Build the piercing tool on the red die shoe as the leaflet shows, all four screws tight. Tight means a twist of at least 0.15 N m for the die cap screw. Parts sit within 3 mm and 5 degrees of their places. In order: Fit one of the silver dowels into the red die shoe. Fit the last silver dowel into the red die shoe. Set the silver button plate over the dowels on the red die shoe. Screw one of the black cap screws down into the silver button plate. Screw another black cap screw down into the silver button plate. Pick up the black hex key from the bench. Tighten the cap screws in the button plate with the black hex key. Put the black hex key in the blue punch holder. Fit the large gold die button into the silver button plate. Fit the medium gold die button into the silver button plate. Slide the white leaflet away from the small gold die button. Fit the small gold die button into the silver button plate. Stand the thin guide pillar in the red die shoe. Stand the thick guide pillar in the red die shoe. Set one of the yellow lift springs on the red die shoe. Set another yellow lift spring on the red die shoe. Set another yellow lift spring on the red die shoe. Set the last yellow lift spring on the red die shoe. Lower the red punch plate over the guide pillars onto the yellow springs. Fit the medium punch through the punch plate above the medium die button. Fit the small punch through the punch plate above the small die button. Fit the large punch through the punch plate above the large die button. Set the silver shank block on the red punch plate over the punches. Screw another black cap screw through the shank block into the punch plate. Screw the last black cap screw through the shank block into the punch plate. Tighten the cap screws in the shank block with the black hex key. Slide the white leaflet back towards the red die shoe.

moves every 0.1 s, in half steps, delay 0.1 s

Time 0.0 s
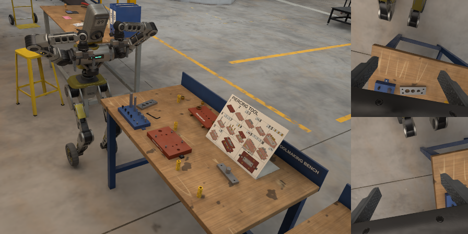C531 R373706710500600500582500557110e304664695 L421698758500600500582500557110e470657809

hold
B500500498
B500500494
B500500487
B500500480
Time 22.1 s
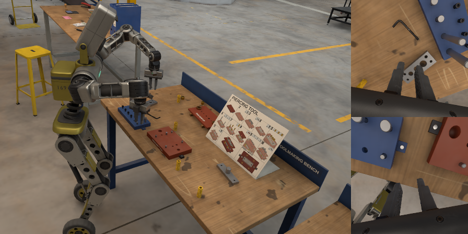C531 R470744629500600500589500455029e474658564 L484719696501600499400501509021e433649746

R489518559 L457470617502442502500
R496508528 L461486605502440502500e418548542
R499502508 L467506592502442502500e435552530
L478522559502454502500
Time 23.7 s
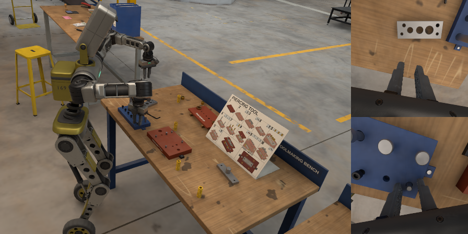C531 R467756642500600500589500454029e477667580 L472719729500600500418500443021e407664760

hold
hold
hold
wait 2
R500478500
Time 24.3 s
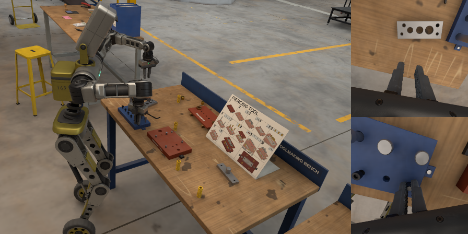C531 R467756642500600500589500454009e477667580 L472719729500600500418500443021e407664760

R505454497
R530440478
R557440456
R580458440
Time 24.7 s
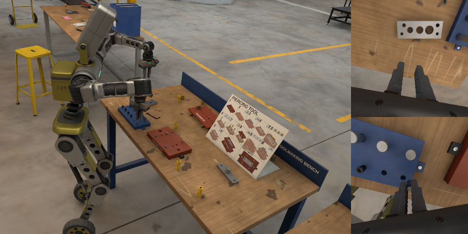C531 R471746639500600500589500454009e477662575 L472719729500600500418500443021e407664760

R594480430e489492429
R599494424e489502440
R599498424e490510448
R599498424e491512456
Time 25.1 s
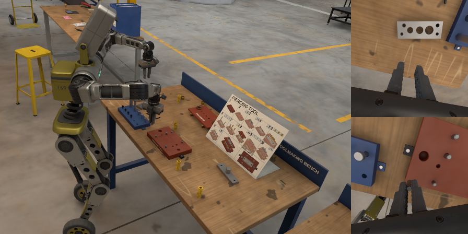C531 R492742623500600500589500454009e474660560 L472719729500600500418500443021e407664760

R599498424
R599498424
R597502426
R585516436
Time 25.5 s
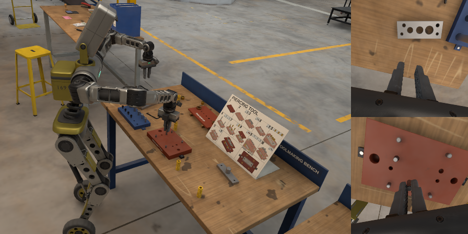C531 R514742606499600500589500454009e473663552 L472719729500600500418500443021e407664760

R569530448
R541540468
R518540489
R504526499
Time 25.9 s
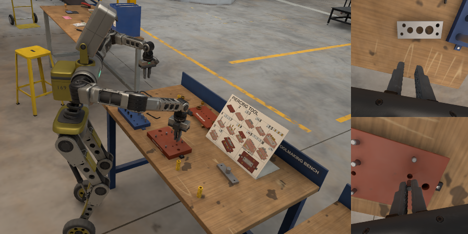C531 R527749596499600500589500453009e474670553 L472719729500600500418500443021e407664760

hold
hold
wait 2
R500504502
R501506504
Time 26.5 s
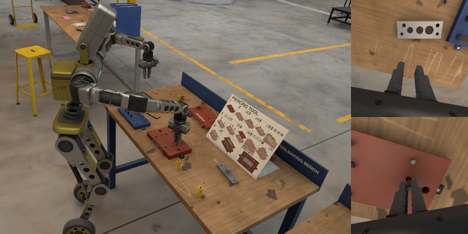C531 R527751596500600500589500454009e474672553 L472719729500600500418500443021e407664760

R501508504
R501510504
R500512502498500500500
R500510500
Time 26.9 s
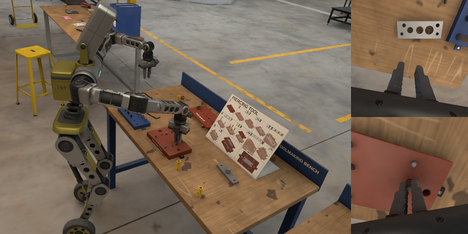C531 R527752597500600500589500454009e474673555 L472719729500600500418500443021e407664760

R500510500
R500514500 L500500500
R502500500
R502500500
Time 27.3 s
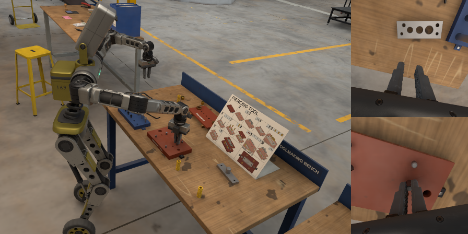C531 R527753597500600499589499454009e475673555 L472718729500600500418500443021e407664760

L502500500
hold
hold
hold
R500490500
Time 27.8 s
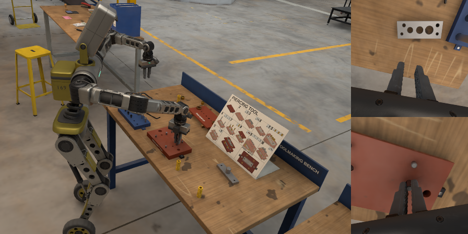C531 R527753597500600499589499454009e475673555 L472718729500600500418500443021e407664760

R500482500
R500486500
hold
hold
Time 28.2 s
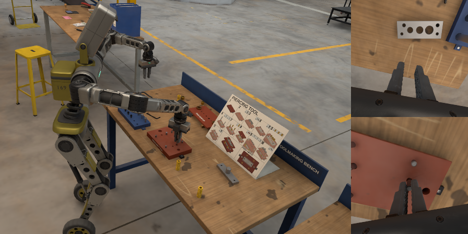C531 R527750597500600499589499454009e474672555 L472719729500600500418500443021e407664760

hold
R500504500
R500508500498500502500
R500510500
R500510500
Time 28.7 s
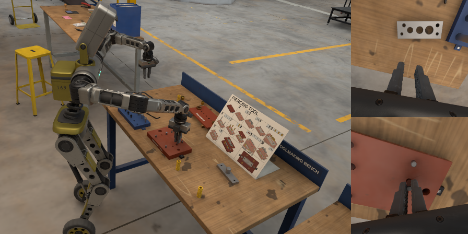C531 R527752597499600498589500454009e475672555 L472719729500600500418500443021e407664760

R498512500
R498512500
R500510500
R502514500
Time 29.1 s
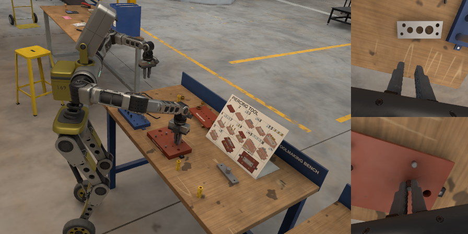C531 R527753597499600498589500454009e475673556 L472718729500600500418500443021e407664760

R500500500
hold
R502500500
hold
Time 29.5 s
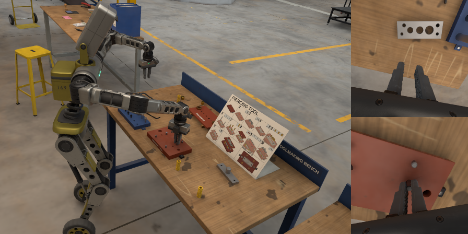C531 R527753597499600498589500454009e475673555 L472719729500600500418500443021e407664760

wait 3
R502504502
R502508502
R502512502
R502514502
